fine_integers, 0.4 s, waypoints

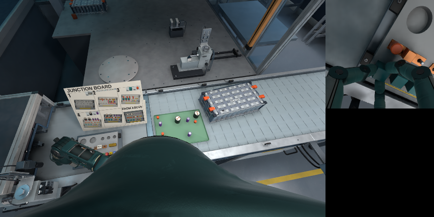R 266 462 55, 1 0 -100, 9 -100 0, 19, tips 0 -14 149, 17 10 150, -17 10 151. Base. Camera 95 -7 855, 50 -4 -87, -8 -100 0
26640,46222,5532,-31379,-1346,-106,1921,0,-1442,14893,1675,967,15043,-1727,997,15076,0,0,0

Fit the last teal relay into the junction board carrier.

26634,46209,4361,-31415,-1362,-86,428,0,182,13967,-1269,-500,13014,1433,-480,12934,0,-3,-1
